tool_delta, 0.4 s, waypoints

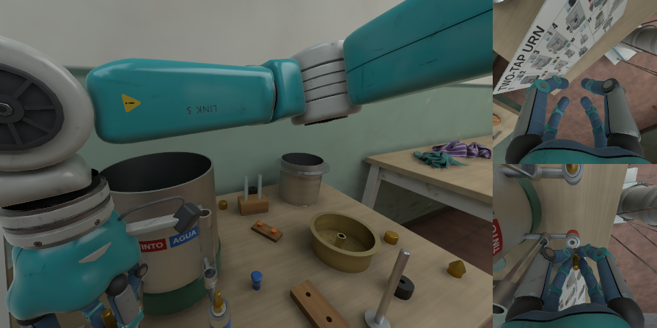R -139 221 118, 0 100 -1, -37 -1 -93, 8, tips 0 -10 122, 12 0 123, 0 11 123, -9 0 122. L -446 66 -34, 1 100 0, 91 -1 42, 30, tips 0 22 123, 22 0 123, 0 -22 123, -22 0 123. Base. Camera 398, 0 35 93, 100 0 0

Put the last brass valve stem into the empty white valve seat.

R496497509500500500492t501521486i469501477m502468475r529501477 L500500500500500500501t500500500i500500500r500500500 B500500500
